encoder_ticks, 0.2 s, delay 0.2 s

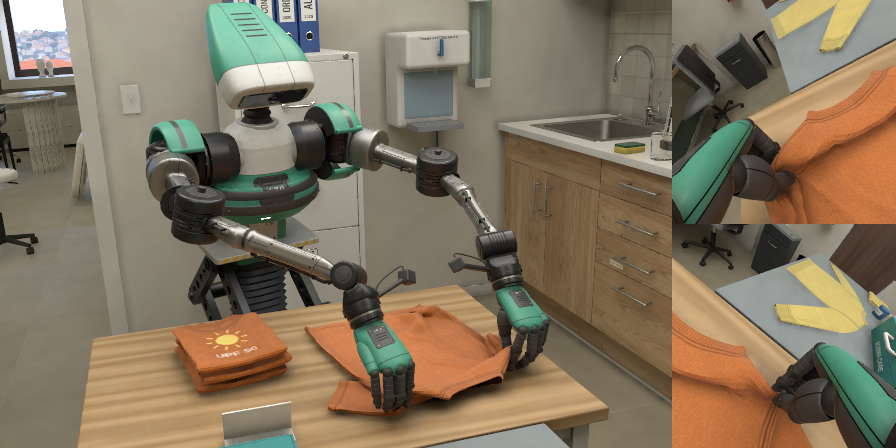R joints 90 14 -100 48 -114 47 -124, 723 -80 29, 1 11 -99, 99 -10 -1, 0, tips 15 44 123, 23 53 126, 4 42 123, -13 47 122, -27 49 109. L joints 88 25 -95 48 81 -40 24, 725 172 21, -3 -11 -99, -99 11 1, 0, tips 14 -40 124, 21 -50 126, 3 -47 125, -12 -47 122, -28 -49 110. Torso joints 228. Base. Camera 1564 -676 641, -83 48 -28, 51 86 -4
3075,2207,912,2599,747,2578,640,0,15,44,123,23,53,126,4,42,123,-13,47,122,-27,49,109,3048,2336,962,2597,2973,1589,2320,0,14,-40,124,21,-50,126,3,-47,125,-12,-47,122,-28,-49,110,228,0,0,2048

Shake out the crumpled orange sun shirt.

3071,2199,913,2583,748,2573,633,0,20,74,107,18,30,116,5,38,120,-13,48,122,-27,50,109,3046,2328,961,2587,2971,1591,2317,0,19,-74,106,19,-29,116,5,-37,120,-12,-48,122,-28,-49,110,228,0,0,2048
